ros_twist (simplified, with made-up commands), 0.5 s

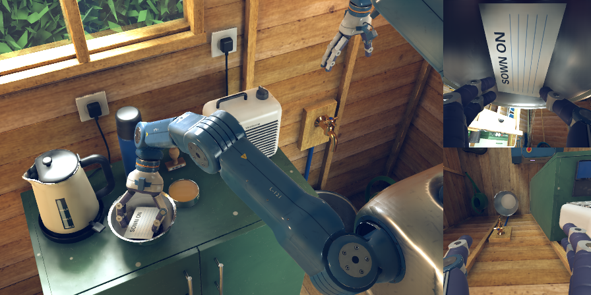R 663 -225 318, 1 0 -100, 0 100 0, 126, tips 0 -75 146, 12 74 147, -12 74 147. L 544 475 82, -43 38 -82, -60 -80 -5, 63, tips 0 41 145, 12 -39 146, -12 -39 147. Camera -207 606 1077, 64 -31 -70, -44 -90 0

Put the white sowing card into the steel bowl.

right_twist: {linear: {x: 0.000, y: 0.000, z: 0.000}, angular: {x: 0.00, y: 0.00, z: 0.00}}
right_gripper: {position: 0.126}
right_thumb: {thumb_x: 0.000, thumb_y: 0.000, thumb_z: 0.000}
right_index: {index_x: 0.000, index_y: 0.000, index_z: 0.000}
right_middle: {middle_x: 0.000, middle_y: 0.000, middle_z: 0.000}
left_twist: {linear: {x: 0.000, y: -0.001, z: 0.078}, angular: {x: 0.00, y: 0.00, z: 0.00}}
left_gripper: {position: 0.063}
left_thumb: {thumb_x: 0.000, thumb_y: -0.003, thumb_z: 0.000}
left_index: {index_x: 0.000, index_y: 0.000, index_z: 0.000}
left_middle: {middle_x: 0.000, middle_y: 0.000, middle_z: 0.000}
